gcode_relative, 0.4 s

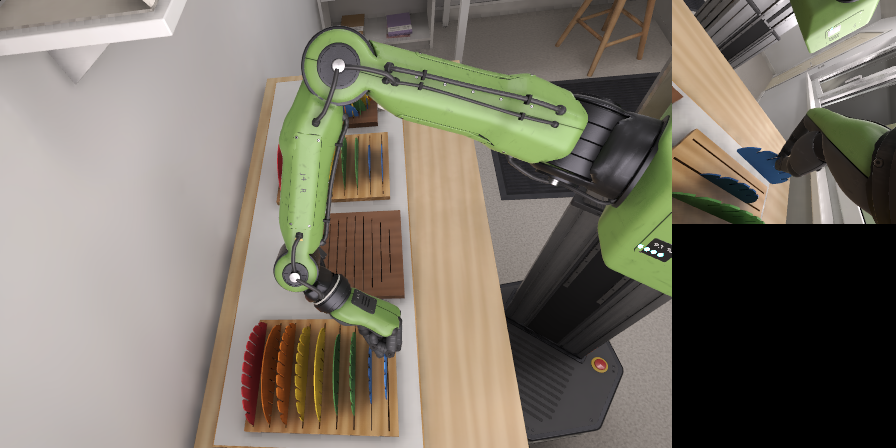R 414 -274 140, 36 34 -87, -51 85 12, 0, tips 15 42 124, 16 54 126, 6 44 67, -10 41 60. Base. Camera 542 -149 843, -35 -42 -84, -59 79 -15

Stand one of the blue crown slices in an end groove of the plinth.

G91 G1 X0.1 Y-0.4 Z14.2
